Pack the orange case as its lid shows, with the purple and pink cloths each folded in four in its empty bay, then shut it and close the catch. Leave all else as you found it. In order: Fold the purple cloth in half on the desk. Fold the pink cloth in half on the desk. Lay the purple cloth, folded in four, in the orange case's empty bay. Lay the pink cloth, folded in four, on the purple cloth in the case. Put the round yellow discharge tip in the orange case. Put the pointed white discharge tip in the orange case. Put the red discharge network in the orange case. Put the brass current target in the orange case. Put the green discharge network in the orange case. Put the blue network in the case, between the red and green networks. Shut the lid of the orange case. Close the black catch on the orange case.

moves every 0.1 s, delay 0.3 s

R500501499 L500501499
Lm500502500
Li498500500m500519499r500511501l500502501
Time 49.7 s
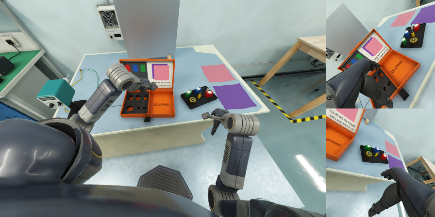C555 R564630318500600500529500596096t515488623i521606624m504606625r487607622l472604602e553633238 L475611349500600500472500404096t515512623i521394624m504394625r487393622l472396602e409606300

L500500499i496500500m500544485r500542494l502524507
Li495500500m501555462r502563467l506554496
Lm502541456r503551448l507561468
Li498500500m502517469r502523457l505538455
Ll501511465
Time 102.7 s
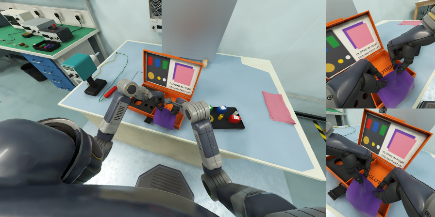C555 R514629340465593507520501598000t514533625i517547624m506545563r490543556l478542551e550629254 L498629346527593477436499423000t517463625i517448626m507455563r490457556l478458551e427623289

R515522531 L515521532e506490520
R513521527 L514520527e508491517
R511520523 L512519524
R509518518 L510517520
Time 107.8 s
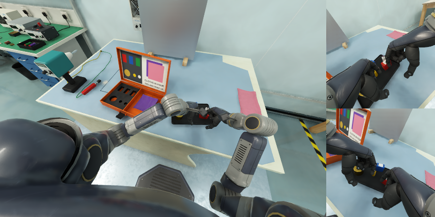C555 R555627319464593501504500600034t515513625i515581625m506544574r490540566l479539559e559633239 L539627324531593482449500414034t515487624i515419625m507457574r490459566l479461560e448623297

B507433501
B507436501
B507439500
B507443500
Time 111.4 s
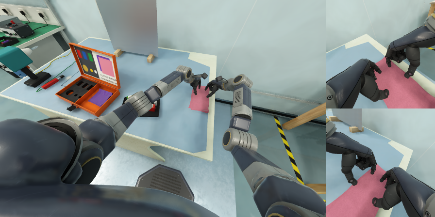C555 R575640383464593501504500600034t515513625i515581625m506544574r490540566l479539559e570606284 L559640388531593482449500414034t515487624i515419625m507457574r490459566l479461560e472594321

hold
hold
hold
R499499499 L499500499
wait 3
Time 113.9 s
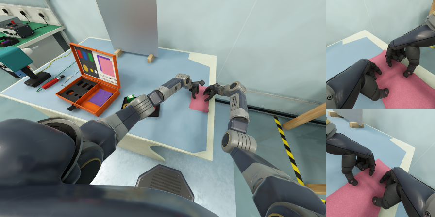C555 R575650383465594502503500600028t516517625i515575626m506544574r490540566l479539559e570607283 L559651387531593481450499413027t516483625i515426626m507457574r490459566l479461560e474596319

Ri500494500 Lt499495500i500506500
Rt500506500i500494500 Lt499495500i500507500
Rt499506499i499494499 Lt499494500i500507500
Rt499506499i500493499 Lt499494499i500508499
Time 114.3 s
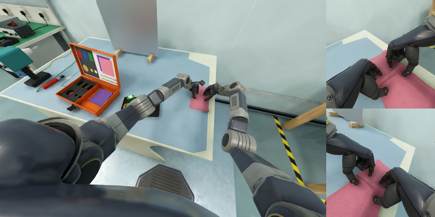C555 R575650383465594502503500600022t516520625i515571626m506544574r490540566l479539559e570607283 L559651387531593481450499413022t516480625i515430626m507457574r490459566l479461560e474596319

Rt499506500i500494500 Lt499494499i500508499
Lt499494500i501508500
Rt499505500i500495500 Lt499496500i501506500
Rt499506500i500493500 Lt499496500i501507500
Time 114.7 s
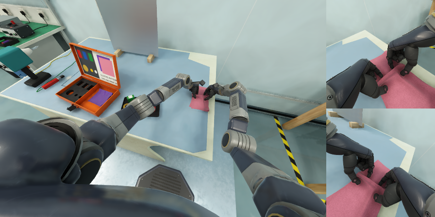C555 R575650383465593502503500600013t516526624i515564625m506544574r490540566l479539559e570607283 L559651387531593481450499413013t516475625i515437626m507457574r490459566l479461560e474596319

Rt499507499 Lt499495500i501508499
Rt500507499i501493499 Lt499494500i501508499
Rt500506499i501492499 Lt499494500i501508498
Rt500505500 L499503500t499493500
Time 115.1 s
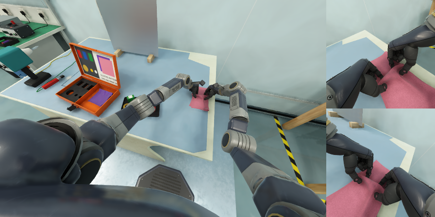C555 R575650383464593502503500600004t515532625i516558626m506544574r490540566l479539559e570607283 L559651387531593481450500413004t516469625i516445627m507457574r490459566l479461560e474596319

Ri501495499 Lt498493499
Rt500505500i501494498 Lt499491497i501506498m500500499l500500499
R500503499t500506499 Lt500485495i502514495m500500497r500500497l500500497
Rt499503499i500497499 Lt500480493i503519492l501500497
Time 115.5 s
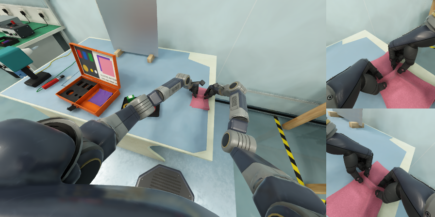C555 R575650383465594502503500600000t516536625i516553626m506544574r490540566l479539559e570607283 L559651387531593481450499413000t517466626i517449626m507457574r490459566l479461560e474596319

Rt500510497i501491497m500500499r500500499l500500499 Lm500500497r500500497
Rt501516494i503484494m500500497r500500497l500500497 Lm500500497r500500497l501499498
R500502499t501520493i503480492 L499502499t500479492i503519491m500500497l501500498
R500498499i503481492m500500497r500500497 L499497499m500500497r500500497l500500498
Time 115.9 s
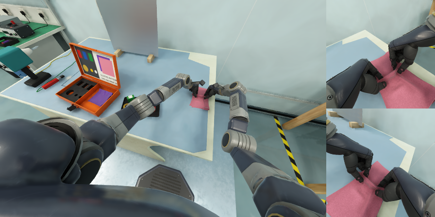C555 R575650383465594501503500600000t516537625i516553626m506544574r490540566l479539559e570607283 L559651387531593481450499413000t516465625i517450625m507457571r490459563l479461557e474596319

R499491499m500500497r500500497l501501498 L499490499m500500497r500500497l500500498
R499478499t500518493i501484493m500500497l501501498 L500477500m500500497l500500498
R500467499t500512496i501488496m500500497r500500497l500501498 L500466499m500500497r500499497l500499498e491491508
R500464499t501510497i502490497m500500497l500500498 L499464499m500500497l500499498
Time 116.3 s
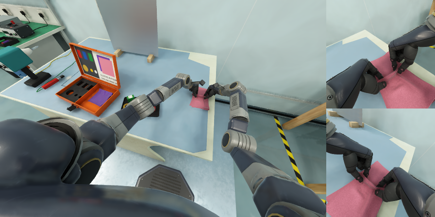C555 R575649382464593501503500600000t516537625i518552626m506544570r490540562l479540556e570607282 L559649387531593481450499413000t517465625i518450625m507457567r490459560l479460554e473596319

R500468499m500500497r500501497l500500498 L499468499m500499498
R500481499t500511497m500500497l500501498 L499481499r499499499l500499499
R500494499 L500494499m500499499l500499499
Rm500501498r499501499 Lm500499499r499499499
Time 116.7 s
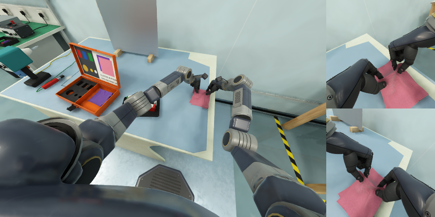C555 R575634382465594501503500600000t516536625i517552626m506544566r490540559l479541553e571605284 L559634387531593482450500413000t517464625i518450625m507456564r490459557l478459552e470593323

Lr500499499
Rr500502499
R500497499 L499497499
R500478499r500501500 L499478499
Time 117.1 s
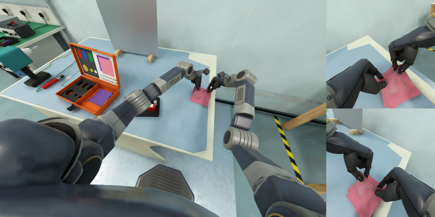C555 R575633382465594501503500600000t516536625i517552626m506545564r490541557l478542552e571605284 L559632387531593482450499413000t517464625i518450625m507455563r490458556l478458551e470592323

R499457497 L499457497
R496451488t500513496i501489496 L496451487
R493457476t500512496i501490496 L492457476e484496506
R489470463t500514496i501488496r500500499 L489471463e478506502
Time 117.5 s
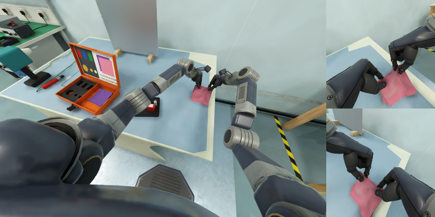C555 R575623382465594501503500600000t516536625i517552626m506545563r490543557l478542552e571602286 L559623386531593482450499413000t517464625i518450625m507455562r490457556l478458551e469589324

R487483453t501517495i503486495l500500499 L487483454e477515497
R486490448t501519494i503484494 L485490449e479519493
R485492448499500501500t501520493i503482492m500500499 L485492448e481518492
R484492448t500522492i501480491 L486493448e485515492
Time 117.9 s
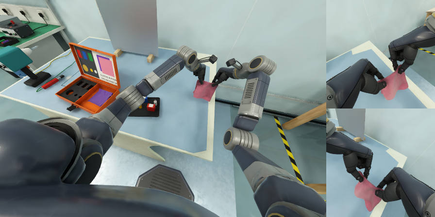C555 R571609367465594502504499600000t516536625i517552626m506545563r490543556l478542552e570608282 L554608372531593482450500413000t517464625i518450625m507455562r490457556l478458551e461592325

R485493448i504479491 L485494448e487513493
R484493448 L484493448
R482492449499500500500 L483493450499502501500
R480492453499501500500 L481493455500503500500
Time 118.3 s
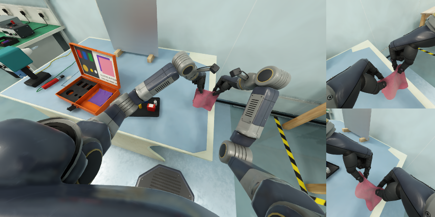C555 R564604342465594502504499600000t515538625i517553626m506545563r490543556l478542551e567617272 L547604347532593482451500413000t517464625i518450625m507455562r490457556l478458551e453599322

R478493458499503501500e501509485 L478494461500504500500
R469495472499506501500e505506487 L471496477499507501500
R459498490499511500500e495503496 L463498498499512501500
R465500501500510500500e490501503 L468500507499512500500
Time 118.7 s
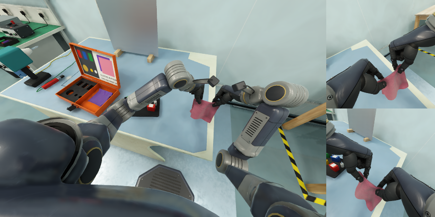C555 R556601325465593503507499600000t515538625i517553626m506545563r490543556l478542551e565623265 L540601330531593482448501415000t517464625i518450625m507455562r490457556l478458551e449604318

R483500502e494500503 L484500505
Lt500479493
Rt501516495i503484494
R500501499t501512497i502488496
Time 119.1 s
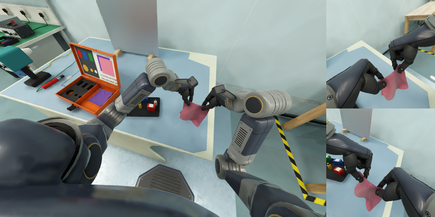C555 R544600323466594507519499598000t515538625i517553626m506545563r490543556l478542551e564624264 L528600330528593477437500422000t517464625i518450625m507455562r490457556l478458551e441607315

L499501500i503520491
Rt499512496m500500501
R499502499
hold
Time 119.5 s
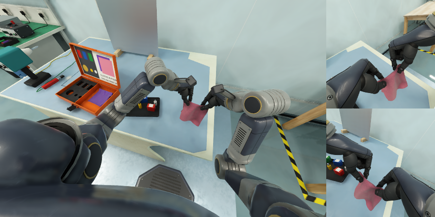C555 R543600323465593507519500598000t516537626i517553626m506545563r490543556l478542551e563624264 L528600331528593477437500422000t516464625i517449626m507455562r490457556l478458551e440607315

R499501499
Rr500500501
hold
hold
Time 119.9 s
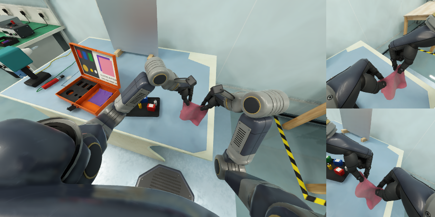C555 R543600323465593507519500598000t515537625i517552626m506545563r490543556l478542551e563624264 L528600331528593477437500422000t516464625i517449626m507455562r490457556l478458551e440607315

hold
hold
hold
hold
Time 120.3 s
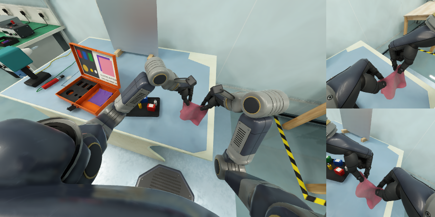C555 R543600323465593507519500598000t515537625i517552626m506545563r490543557l478542551e563624264 L528600331528593477437500422000t516464625i517449626m507455562r490457556l478458551e440607315

hold
hold
hold
hold
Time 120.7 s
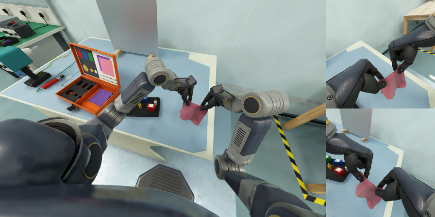C555 R543600323465593507519500598000t515537625i517552626m506545563r490543557l478542551e563624264 L528600331528593477437500422000t516464625i517449626m507455562r490457556l478458551e440607315

B500502500
B499507500
B499514500
B498521500
B498528500
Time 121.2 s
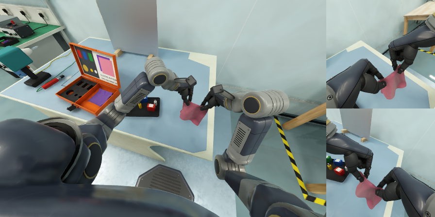C555 R543600323465593507519500598000t515537625i517552626m506545563r490543557l478542551e562624264 L528600331528593477437500422000t516464625i517449626m507455562r490457556l478458551e439607316

B497534500
B497539499
B496544499
B496549500
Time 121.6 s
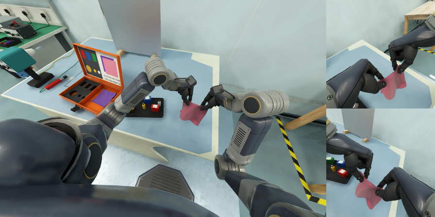C555 R543600323465593507519500598000t515537625i517552626m506545563r490543557l478542551e562624264 L528600331528593477437500422000t516464625i517449626m507455562r490457556l478458551e440607316

B495554500
B495558499
B495562499
B495564500
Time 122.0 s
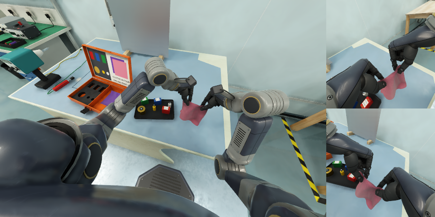C555 R543600323465593507519500598000t515537625i517552626m506545563r490543557l478542551e563624264 L528600331528593477437500422000t516464625i517449626m507455562r490457556l478458551e440607316

B494567500
B494569499
B494570499
B494570499
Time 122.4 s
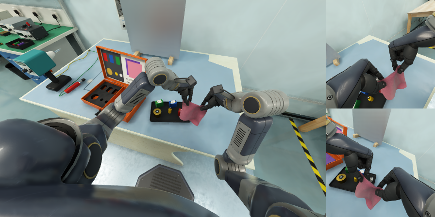C555 R543600323465593507519500598000t515537625i517552626m506545563r490543557l478542551e563624264 L528600331528593477437500422000t516464625i517449626m507455562r490457556l478458551e440607315

B494570500
B494569500
B494568499
B494567499
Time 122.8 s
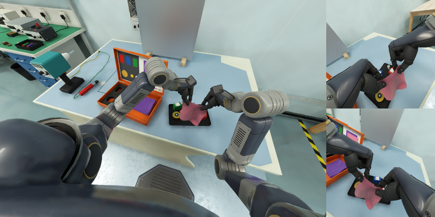C555 R543600323465593507519500598000t515537625i517552626m506545563r490543557l478542551e563624264 L528600331528593477437500422000t516464625i517449626m507455562r490457556l478458551e440607315

B495564499
B495561500
B495557500
B495552500
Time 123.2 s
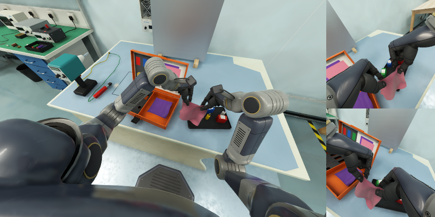C555 R543600323465593507519500598000t515537625i517552626m506545563r490543557l478542551e560624265 L528600331528593477437500422000t516464625i517449626m507455562r490457556l478458551e437607316

B496547499
B497543499
B497538500
B497532500
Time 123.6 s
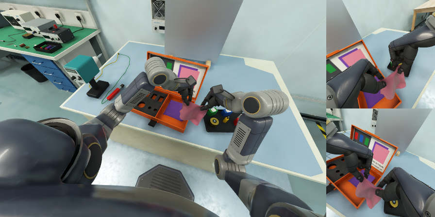C555 R543600323465593507519500598000t515537625i517552626m506545563r490543557l478542551e561624264 L528600331528593477437500422000t516464625i517449626m507455562r490457556l478458551e438607316

B498525500
B499519500
B499512500
B499506500
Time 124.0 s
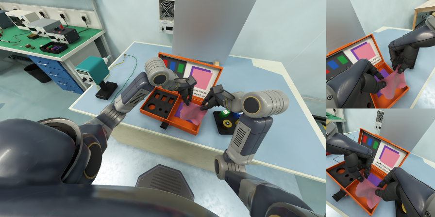C555 R543600323465594507519500598000t515537625i517552626m506545563r490543557l478542551e562624264 L528600331528593477437500422000t516464625i517449626m507455562r490457556l478458551e439607316

hold
hold
hold
hold
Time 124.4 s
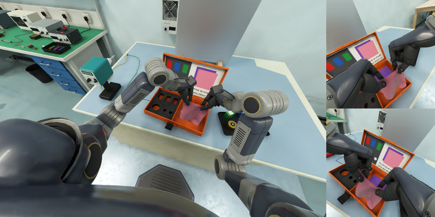C555 R543600323465593507519500598000t515537625i517552626m506545563r490543557l478542551e563624264 L528600331528593477437500422000t516464625i517449626m507455562r490457556l478458551e440607315

hold
hold
hold
hold
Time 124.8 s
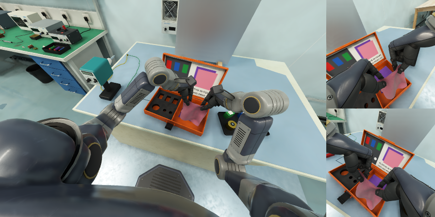C555 R543600323465593507519500598000t515537625i517552626m506545563r490543557l478542551e563624264 L528600331528593477437500422000t516464625i517449626m507455562r490457556l478458551e440607315

hold
hold
hold
hold
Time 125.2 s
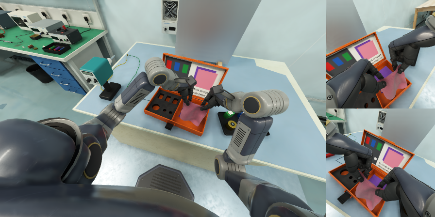C555 R543600323465593507519500598000t515537625i517552626m506545563r490543557l478542551e563624264 L528600331528593477437500422000t516464625i517449626m507455562r490457556l478458551e440607315

hold
hold
hold
hold
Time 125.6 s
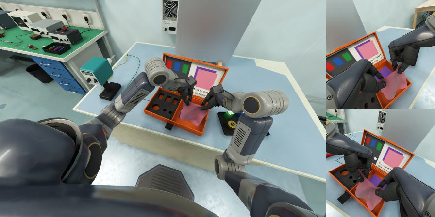C555 R543600323465593507519500598000t515537625i517552626m506545563r490543557l478542551e563624264 L528600331528593477437500422000t516464625i517449626m507455562r490457556l478458551e440607315

hold
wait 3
R493510484 L493510484
R485520469 L485520469
R482525463 L482525463
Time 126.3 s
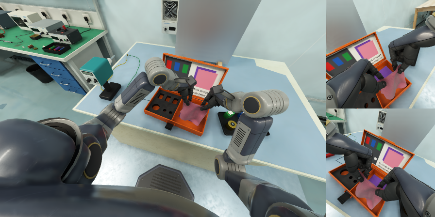C555 R543600323465593507519500598000t515537625i517552626m506545563r490543557l478542551e563624264 L528600331528593477437500422000t516464625i517449626m507455562r490457556l478458551e440607315

R485527467 L484527468
R492533483 L493532483e490524463
R500537501 L501536501e493518468
R510531520 L510531520e498507488
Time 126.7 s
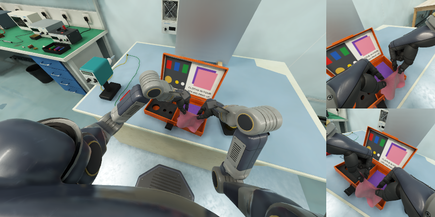C555 R537610310465593508519499598000t515537625i517552626m506545563r490543557l478542551e557632245 L521610317529593477437500422000t516464625i517449626m507455562r490457556l478458551e435619301

R517522535t501513496i502487496 L516522535
R520517542t501515495i502486495r500501499 L519517542
R520516542t501517495i503484494 L520515542
R519516540t501518494i503482493m500500499 L519516540
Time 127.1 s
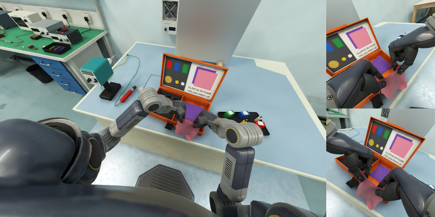C554 R540623317465593507519500598000t515537625i517552626m506545563r490543557l478542551e555633236 L525623325528593477437500423000t516464625i517449626m507455562r490457556l478458551e434622296

R518518538t501520493i502480492 L518518539
R517520536t500522492i499480491 L518520537e510488517
R516522534 L517521535e510488516
R515522530t503522492 L514521531
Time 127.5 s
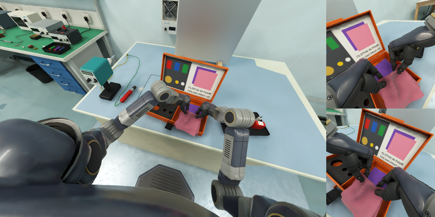C555 R548630335465593506519500598000t515537626i518552626m506545563r490543556l478542551e558632245 L533631342527593476436499423000t516464625i517449626m507455562r490457556l478458551e438618304

R513521526 L512520527
R511519523 L511519523
R509517519 L509517519
R505511510 L505510511
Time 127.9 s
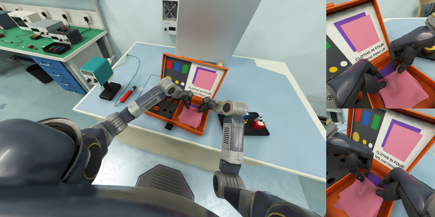C555 R554639347465593507519500598000t514538625i517552626m506545563r490543556l478542551e561630251 L539639355527593476436499423000t516464625i517449626m507455562r490457556l478458551e443613310

hold
R500500499t503519493i503481492
Rt502514495i502487495 L500500499
Rt502512496i502488496
